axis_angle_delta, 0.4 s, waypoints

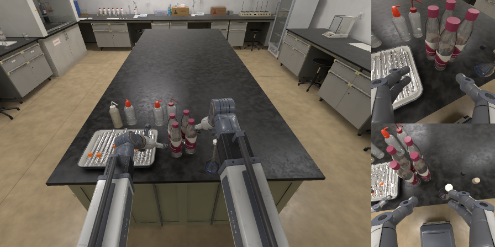R 626 -115 332, 50 4 -86, -7 -99 -9, 59, tips 0 -39 146, 12 38 146, -12 37 146. L 683 132 215, 65 -31 -69, -43 -90 0, 90, tips 0 54 145, 12 -53 147, -12 -53 147. Camera 47 -2 862, 77 -2 -64, -2 -100 0

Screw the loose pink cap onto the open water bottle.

right position: 0.0 0.0 0.0; gripper: 6.0; thumb: 0.0 0.0 0.0; index: 0.0 0.1 0.0; middle: 0.0 0.1 0.0
left position: -0.2 0.3 0.4; rotation: 0.54 0.84 0.06 1.3; gripper: 9.1; thumb: 0.0 0.1 0.0; index: 0.0 0.0 0.0; middle: 0.0 -0.1 0.0
